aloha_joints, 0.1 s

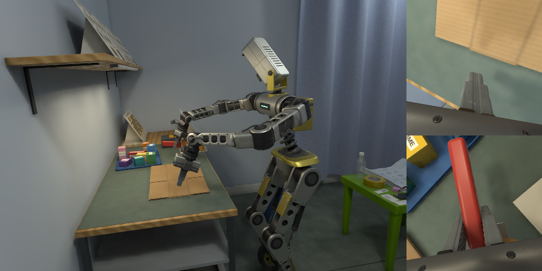R joints 68 62 -74 85 59 -72 60, 544 -432 85, 36 -23 -91, -54 -84 0, 22. L joints 76 33 -84 76 63 -68 -47, 611 184 81, 41 -3 -91, -91 6 -41, 0. Torso joints 405. Base. Camera 733 1296 556, -21 -95 -23, -97 23 -6
[1.326, 0.584, -1.458, 1.334, 1.098, -1.180, -0.828, 0.00, 1.182, 1.081, -1.295, 1.492, 1.023, -1.249, 1.044, 0.20, 0.405, 0.000, 0.000, 0.000]

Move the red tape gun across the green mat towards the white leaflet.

[1.325, 0.586, -1.458, 1.336, 1.098, -1.180, -0.827, 0.00, 1.111, 1.052, -1.310, 1.444, 0.990, -1.173, 1.059, 0.10, 0.405, 0.000, 0.000, 0.000]
